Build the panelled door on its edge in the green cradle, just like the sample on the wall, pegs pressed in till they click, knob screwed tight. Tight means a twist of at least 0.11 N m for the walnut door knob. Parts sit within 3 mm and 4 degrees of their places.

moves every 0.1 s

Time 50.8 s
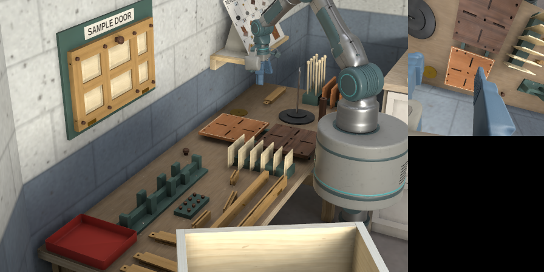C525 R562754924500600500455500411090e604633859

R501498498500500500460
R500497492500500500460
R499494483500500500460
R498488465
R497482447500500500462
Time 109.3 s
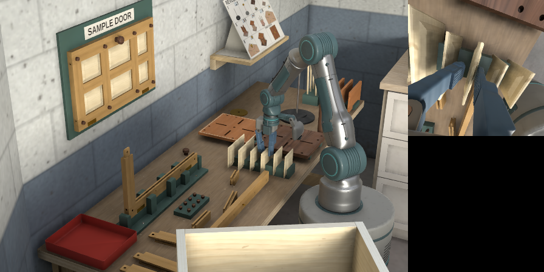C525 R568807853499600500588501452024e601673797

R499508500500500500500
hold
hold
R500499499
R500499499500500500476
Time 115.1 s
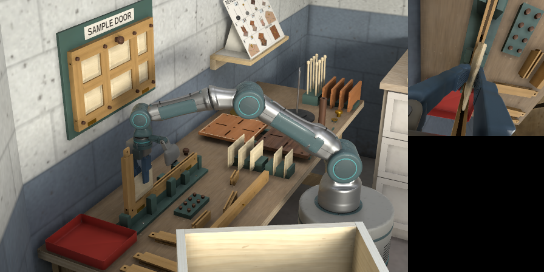C525 R446788764500600499588499452013e539707761

R499502496
R498500495
R499500496
R500500497
hold
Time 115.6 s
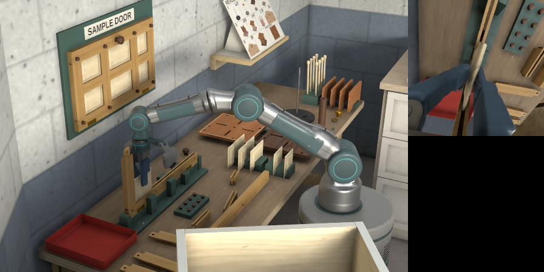C525 R445789762500600499588499452013e538709760

R501499499
hold
hold
R502499501500500500510
hold
hold
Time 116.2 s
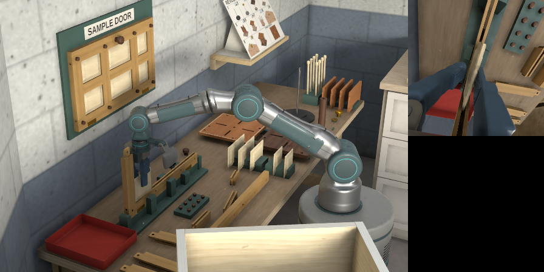C525 R445790762500600499588499452023e538709760

R501498500
hold
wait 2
R503492500
R504484500
R503470500
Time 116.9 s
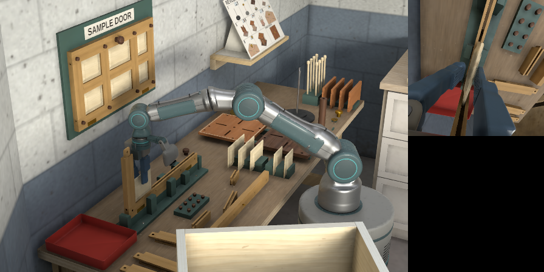C525 R445786761500600499588499452023e539708760

R505462500500500500511
R519463496
R536472491
R549484487
R555496485
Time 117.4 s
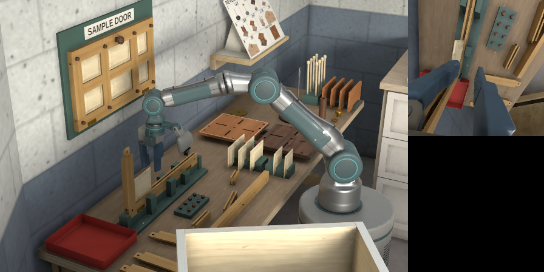C525 R461772757500600499588500452034e552692758

R557510484
R556521485
R554531487
R550537487500500499500
R545543488
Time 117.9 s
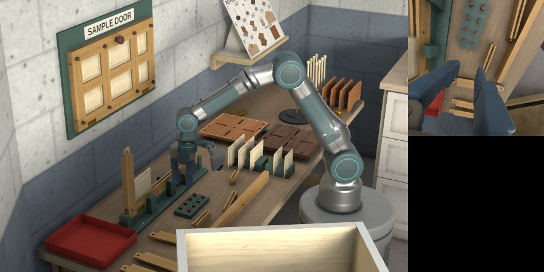C525 R488788749500600499588500452034e570678755

R539546490
R531543492500500500500
R522537494
R513525497
R505514500500500499500
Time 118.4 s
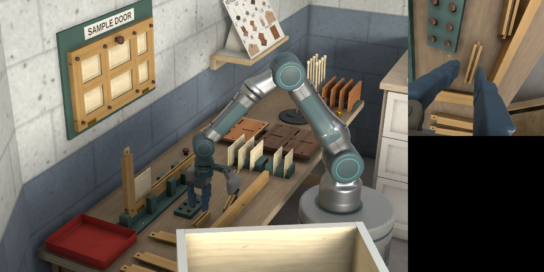C525 R500806746500600500588500452034e570678753

R501505501
R501501500
hold
hold
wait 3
R502504500500500501500
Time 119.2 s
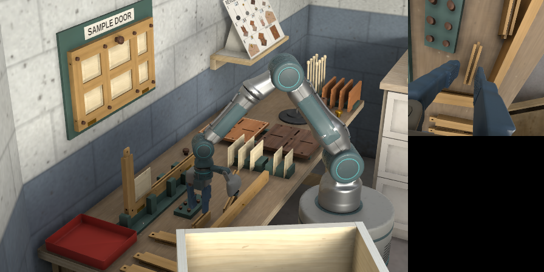C525 R500808746501600500588499452034e569679753

R503511500
R503518499500500501500
R502522499
R501524500500500501500
R501523501
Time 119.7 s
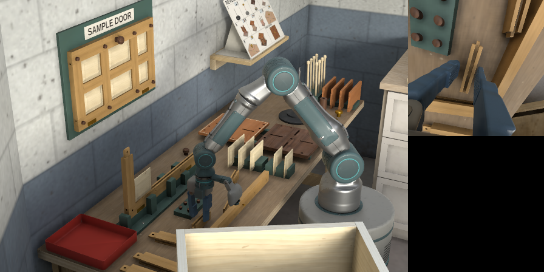C525 R500818745499600500588501452034e563683752

R500515501
R499508502
hold
hold
hold
